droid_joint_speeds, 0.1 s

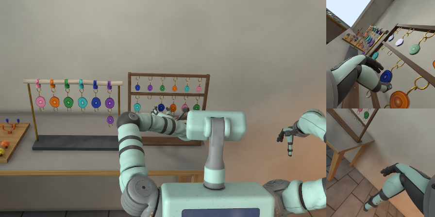R joints 80 147 -38 132 143 -68 43, 386 -359 1024, 0 0 -100, 100 0 0, 81, tips 13 -10 103, 18 89 104, 3 90 105. L joints 127 41 -103 95 81 -138 -104, 704 117 1021, 100 -1 -1, -1 -100 0, 40, tips 13 -13 105, 18 -66 106, 4 -66 106. Torso joints 96. Base. Camera -585 249 1707, 88 -9 -47, -8 -100 6

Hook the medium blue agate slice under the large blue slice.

[0.00, 0.00, 0.00, 0.00, 0.00, 0.00, 0.00, 0.00, 0.000, 0.000, 0.000, 0.000, 0.000, 0.000, 0.000, 0.000, 0.000, -0.02, -0.03, 0.01, -0.13, -0.13, 0.14, -0.15, 0.50, 0.000, 0.000, 0.000, 0.000, 0.000, 0.000, 0.000, 0.000, 0.000, 0.000, 0.000, 0.000, 0.00]
